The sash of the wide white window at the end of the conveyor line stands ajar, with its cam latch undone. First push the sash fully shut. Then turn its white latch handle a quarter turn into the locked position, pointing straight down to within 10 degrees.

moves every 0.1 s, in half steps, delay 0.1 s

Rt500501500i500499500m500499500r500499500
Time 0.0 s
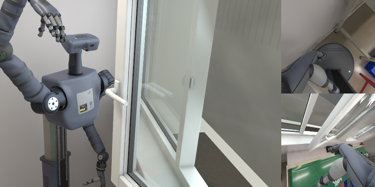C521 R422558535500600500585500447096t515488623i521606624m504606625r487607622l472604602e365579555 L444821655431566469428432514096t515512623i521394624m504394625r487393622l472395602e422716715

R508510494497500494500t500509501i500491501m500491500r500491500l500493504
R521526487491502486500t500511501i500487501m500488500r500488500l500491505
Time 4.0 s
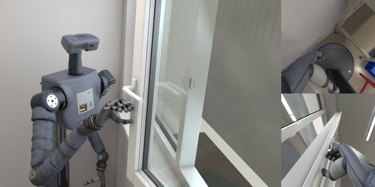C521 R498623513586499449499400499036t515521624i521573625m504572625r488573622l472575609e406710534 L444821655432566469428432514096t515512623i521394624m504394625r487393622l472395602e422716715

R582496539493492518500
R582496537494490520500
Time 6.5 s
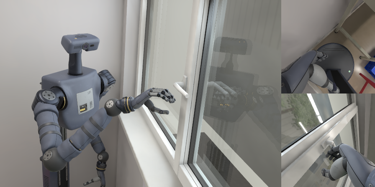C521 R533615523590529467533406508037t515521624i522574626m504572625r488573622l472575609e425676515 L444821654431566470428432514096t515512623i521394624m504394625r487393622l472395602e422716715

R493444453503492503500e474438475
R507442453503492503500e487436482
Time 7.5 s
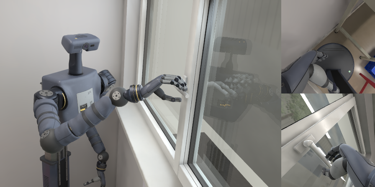C521 R543597508592531478534406508030t515525624i521570625m504569625r488569622l472572609e427653511 L444821655431566469428432514096t515512623i521394624m504394625r487393622l472395602e422716715

R501500501t500504500i500496500m500495500r500495500l500495500
R503500500t499504500m500495500r500495500l500495500
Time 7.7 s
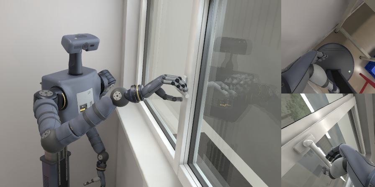C521 R543597508592531478533406508024t516527624i521567625m504566625r488566622l472568609e427653511 L444821655431566469428432514096t515512623i521394624m504394625r487393622l472395602e422716715

Ri500496500m500495500r500495500l500495500
R503502500t500504500i500501500m500501500r500495500l500495500
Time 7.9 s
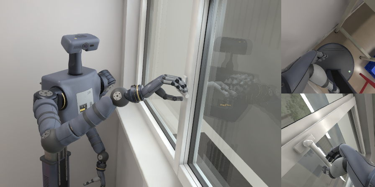C521 R543596508593531478533406508020t515530624i521565625m504564625r488563622l472565609e428653511 L444821655431566469428432514096t515512623i521394624m504394625r487393622l472395602e422716715

Rt500504500m500501500r500495500l500495500
Rt500504500r500495500l500495500
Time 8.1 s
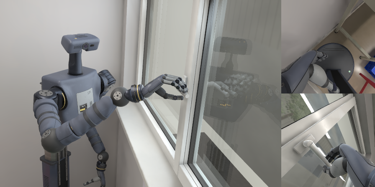C521 R543596508593531478533406508017t515532624i521564625m504563626r488560622l472562609e428653511 L444821655431566469428432514096t515512623i521394624m504394625r487393622l472395602e422716715

Rt500504500i500501500r500494500l501495500
Rt500504500r500494500l501495500
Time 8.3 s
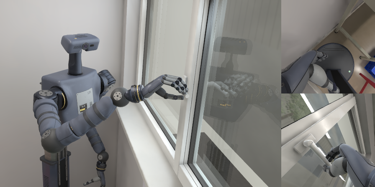C521 R543597508593531478533406508016t515534624i521566625m504564626r488557622l472559609e428653511 L444821655431566469428432514096t515512623i521394624m504394625r487393622l472395602e422716715

Rt500501500r500502500l500497500
R503502500t501506498i500497499m500497499r500505499l500506500
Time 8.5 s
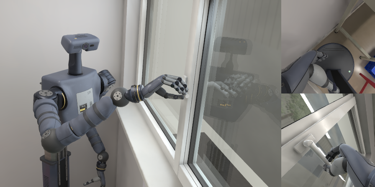C521 R543596508593531478533406508015t515535625i521566625m504564626r487555623l473556609e428653511 L444821655431566469428432514096t515512623i521394624m504394625r487393622l472395602e422716715

R510508501507500501500t501508497i500496499
R513516504514500503500t501509497i500495499m500495498r500502500l500505500
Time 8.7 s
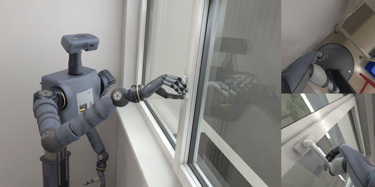C521 R543597508593531478533406508014t515536624i521566625m504564626r487557622l472556609e428654511 L444821655431566469428432514096t515512623i521394624m504394625r487393622l472395602e422716715

R513528504521500507500t501509497i500495499r500499500
R516542507528500508500t502509497i500494499m501493498r501497499
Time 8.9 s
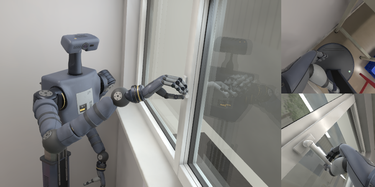C521 R543597508592532479533406503013t514538624i521566625m504565626r487560622l472561609e429655512 L444821654432566469428432514096t515512623i521394624m504394625r487393622l472395602e422716715

R517558511534498511500i500492498m501490497r501494498
R516564516538498513500t502509497m501491498r501495498
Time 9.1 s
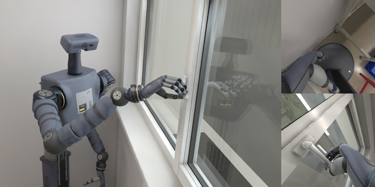C521 R543599508592535482534406495012t515540623i521567626m503568626r487563623l472561609e430657513 L444821655432566469428432514096t515512623i521394624m504394625r487393622l472395602e422715715

R513562524540498514500t501510496i499490497m500490497
R511558528540498514500t501510496i499489497
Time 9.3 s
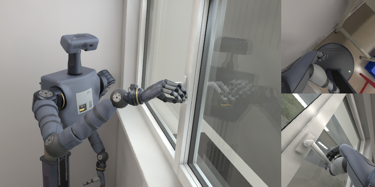C521 R543602509591538486536408486012t515541623i521568626m504568626r487562623l472561609e431661514 L444821654432566470428432514096t515512623i521394624m504394625r487393622l472395602e422716715

R511550531538498513500i499487497m501489497
R513544532537498514500
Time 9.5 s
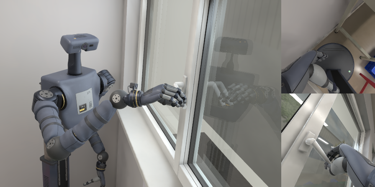C521 R542608511590544493540413470011t515543622i521569626m503569627r487562622l472561609e432664515 L444821654432566470428432514096t515512623i521394624m504394625r487393622l472395602e422716715

R511538534537496514500
R510536535538496513500m501488496
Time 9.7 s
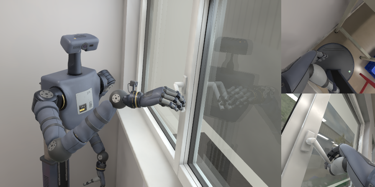C521 R542611513588547499542419459011t516543622i521569626m503569627r487562622l472561609e433666516 L444821654432566470428432514096t515512623i521394624m504394625r487393622l472395602e422716715

R510534538540496514500t500508497i500486496
R507532541540496514500
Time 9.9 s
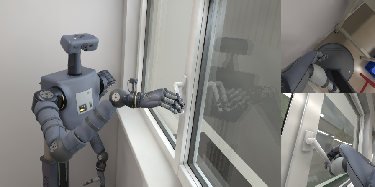C521 R541612514587549504544425452011t516543622i521570626m504569627r487562622l472561609e435667516 L444821654432566470428432514096t515512623i521394624m504394625r487393622l472395602e422716715

R506528542538496513500
R504526544538496513500e514502508
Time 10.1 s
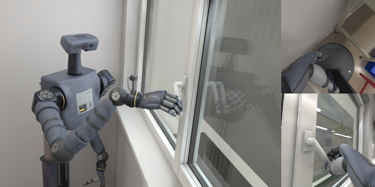C521 R541615517585551513548436439011t516543622i521569626m503568626r487561622l472561609e436667517 L444821654432566470428432514096t515512623i521394624m504394625r487393622l472395602e422716715

R503522545538496513500e514502508
R502520547537496511500e516504510
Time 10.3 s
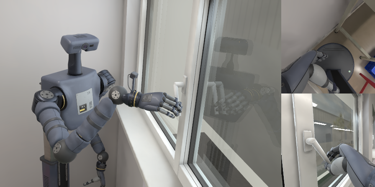C521 R540617520583551520549447431011t516543622i521569626m503568626r487561622l472561609e437667518 L444821654432566470428432514096t515512623i521394624m504394625r487393622l472395602e422716715

R502516549537496511500e517504511
R500514551540496511500t499508497r500498499
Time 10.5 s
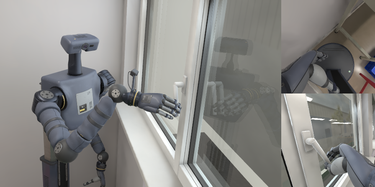C521 R539618522582551527551458425011t516543622i521569626m504568626r487561622l472561609e438668519 L444821654432566470428432514096t515512623i521394624m504394625r487393622l472395602e422716715

R500510551538496510500
R500508551537496511500
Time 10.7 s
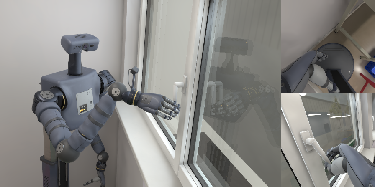C521 R539619525580549534552470420011t516543622i521569626m504568626r487561622l472561609e440668520 L444821654431566470428432514096t515512623i521394624m504394625r487393622l472395602e422716715

R500504551535496510500
R500502551533496510500
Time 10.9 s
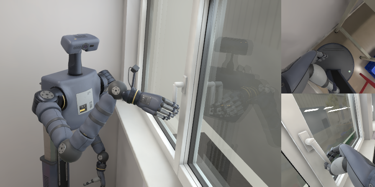C521 R538619528579547540553483417011t516543622i521569626m504568626r487562622l472561609e442668521 L444821654431566470428432514096t515512623i521394624m504394625r487393622l472395602e422716715

R500500548527496507500r501499500
R502498544520496506500
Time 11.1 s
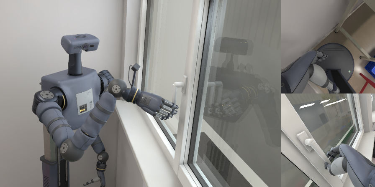C521 R538619530577544546553494415011t515542622i521569626m504568626r487562621l472561609e444667522 L444821654431566470428432514096t515512623i521394624m504394625r487393622l472395602e422716715

R502498538511494503500
Rt501510496i499488497m500489497r501497499
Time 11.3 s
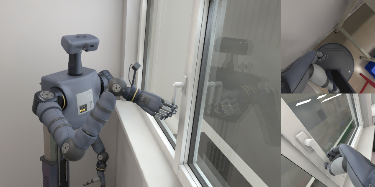C521 R537619531577542548553501415011t515543622i521569626m504569626r487563622l472561609e445667523 L444821654431566470428432514096t515512623i521394624m504394625r487393622l472395602e422716715

hold
Rr500497499
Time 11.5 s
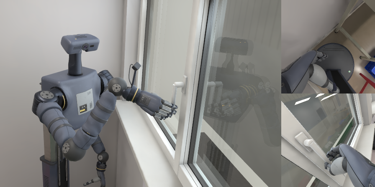C521 R537619531576541550553503415011t515543622i521569626m504569626r487563622l472561609e445667523 L444821654431566470428432514096t515512623i521394624m504394625r487393622l472395602e422716715

R504500533t501507498i499490498m501491498r500498499
R504500524t500502499i500496499m500496499r500499500
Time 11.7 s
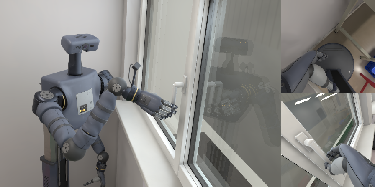C521 R537619532576541549553503415011t515543622i521570626m503570627r487564622l472561609e445667523 L444821654431566470428432514096t515512623i521394624m504394625r487393622l472395602e422716715

R506502514t500499500i500501500m500501500r500501500l500501500
R506504503t500497500i500502500m500502500r500502500l500503500
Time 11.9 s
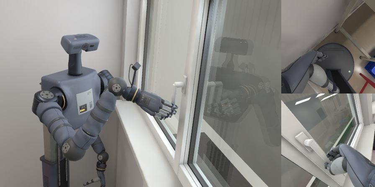C521 R537619532576541550554503416012t515543622i521570626m504570627r487563621l472561609e445667523 L444821654431566470428432514096t515512623i521394624m504394625r487393622l472395602e422716715

R506504494t500496500i500503500m500503500r500504500l500504500
R501504490t500495500i500504500m500503500r500504500l500505500
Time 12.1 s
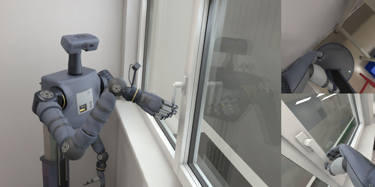C521 R537619532576541551555503416015t515542622i521572626m503572627r487565621l472562609e444667523 L444821654432566469428432514096t515512623i521394624m504394625r487393622l472395602e422716715

R492500489t500482502i500509500m500508499r501511500l499514500
R470496493t500479502i500505500m501504499l500512500
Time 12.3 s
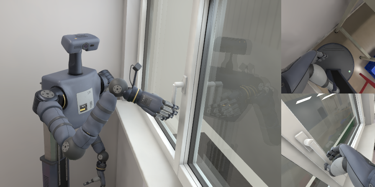C521 R538619531575541551555503417018t515540622i521573626m503573627r487566622l472564609e444668522 L444821655432566469428432514096t515512623i521394624m504394625r487393622l472395602e421716715

R451490501t500483502i500500499m501501499l501510500
R431486510m500497499r500502500l501504500
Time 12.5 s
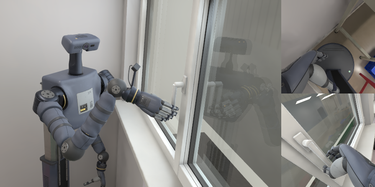C521 R536619530575541551555503417037t515527624i521579626m504578626r488574622l471574609e443668522 L444821654431566469428432514096t515512623i521394624m504394625r487393622l472395602e422716715

R421484514
R418486514i500499500m500499500
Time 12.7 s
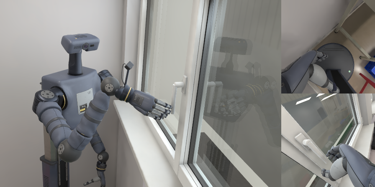C521 R530618530576541551555503416042t515520624i521577625m504577626r488576622l472577609e440669520 L444821654431566470428432514096t515512623i521394624m504394625r487393622l472395602e422716715

R422486513
R436488510
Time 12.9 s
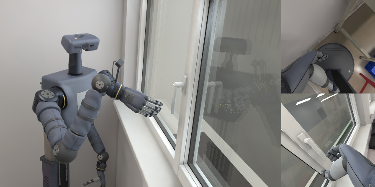C521 R519616532576541551555503416042t515518625i521576625m504575625r488576622l472578609e436669518 L444821655431566469428432514096t515512623i521394624m504394625r487393622l472395602e422716715

R455490509e475496486
R476496504
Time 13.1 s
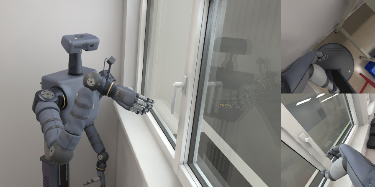C521 R513615533576541551555503416042t515518625i521576625m504576625r488576622l472578609e433669516 L444821654431566469428432514096t515512623i521394624m504394625r487393622l472395602e422716715

hold
hold
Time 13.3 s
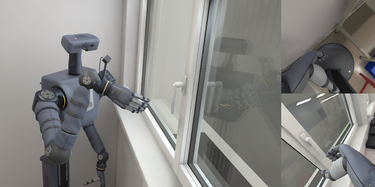C521 R509614534576541551555503416042t515518625i521576625m504576625r488576622l472578609e431668515 L444821655431566469428432514096t515512623i521394624m504394625r487393622l472395602e422715715

R503500500
hold
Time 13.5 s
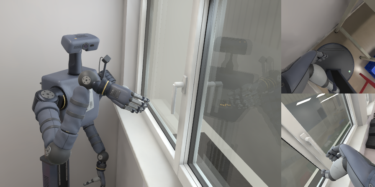C521 R509614534575541551555503417042t515518625i521576625m504576625r488576622l472578609e430668515 L444821655431566469428432514096t515512623i521394624m504394625r487393622l472395602e422716715

hold
hold
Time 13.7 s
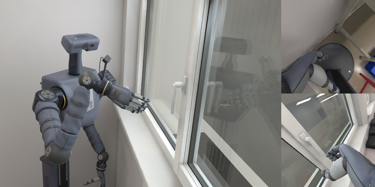C521 R509614534575541551555503417042t515518625i521576625m504576625r488576622l472578609e431668515 L444821655431566469428432514096t515512623i521394624m504394625r487393622l472395602e422716715

hold
hold
